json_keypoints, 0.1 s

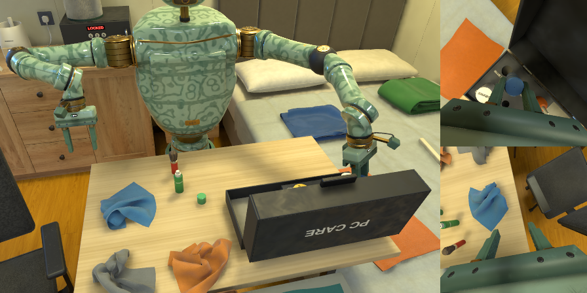R 402 -369 195, 27 0 -96, 1 -100 0, 60. L 676 422 152, 23 15 -96, 54 -84 0, 33. Base. Camera 1304 -125 811, -79 16 -59, 20 98 0
{"right": {"points": [370.3, -369.0, 310.6, 402.1, -329.2, 194.9, 402.6, -408.7, 195.0]}, "left": {"points": [648.9, 404.8, 267.0, 690.8, 399.8, 151.6, 661.7, 444.7, 151.5]}, "base": [0.0, 0.0, 0.000]}

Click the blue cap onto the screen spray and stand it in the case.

{"right": {"points": [370.3, -369.5, 310.4, 401.9, -329.5, 194.7, 402.6, -409.0, 194.8]}, "left": {"points": [650.1, 423.3, 260.9, 689.0, 423.7, 145.5, 666.3, 458.6, 145.4]}}
